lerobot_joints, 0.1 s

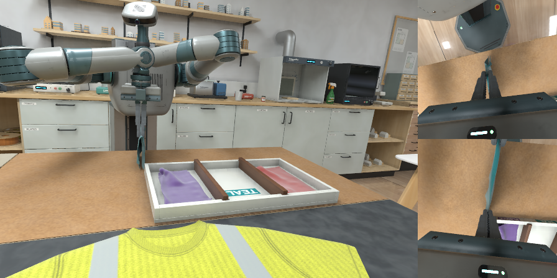R joints 88 34 -79 130 -85 99 -67, 445 -124 132, 0 0 -100, 29 96 0, 2. L joints 106 -3 -92 134 100 -77 118, 274 -73 132, 0 0 -100, 29 96 0, 8. Torso joints 589. Base. Camera 1335 -382 343, -83 51 -23, 51 86 6
{"right_j1.pos": 88.4, "right_j2.pos": 34.4, "right_j3.pos": -79.1, "right_j4.pos": 129.9, "right_j5.pos": -84.7, "right_j6.pos": 98.8, "right_j7.pos": -67.3, "right_grip.pos": 2, "left_j1.pos": 106.0, "left_j2.pos": -2.9, "left_j3.pos": -91.7, "left_j4.pos": 133.5, "left_j5.pos": 99.7, "left_j6.pos": -77.3, "left_j7.pos": 118.0, "left_grip.pos": 6, "t1.pos": 588.7, "forward.pos": 0.0, "left.pos": 0.0, "turn_left.pos": 0.0}

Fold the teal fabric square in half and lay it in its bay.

{"right_j1.pos": 93.2, "right_j2.pos": 34.0, "right_j3.pos": -77.4, "right_j4.pos": 128.5, "right_j5.pos": -78.7, "right_j6.pos": 100.1, "right_j7.pos": -67.2, "right_grip.pos": 4, "left_j1.pos": 110.6, "left_j2.pos": -1.7, "left_j3.pos": -87.6, "left_j4.pos": 131.9, "left_j5.pos": 106.8, "left_j6.pos": -77.7, "left_j7.pos": 114.8, "left_grip.pos": 4, "t1.pos": 588.5, "forward.pos": 0.1, "left.pos": -0.1, "turn_left.pos": 0.0}
